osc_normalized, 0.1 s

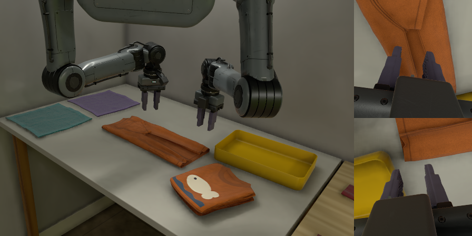R 224 -184 114, 2 3 -100, 57 82 4, 36. L 308 32 134, 2 3 -100, 43 -90 -2, 36. Base. Camera -871 -133 612, 91 5 -40, 8 -100 6

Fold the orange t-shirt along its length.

[0.001, 0.004, -0.013, 0.008, 0.001, 0.001, 0.23, -0.107, -0.027, -0.016, 0.006, 0.000, -0.113, 0.24, 0.000, 0.000, 0.000]
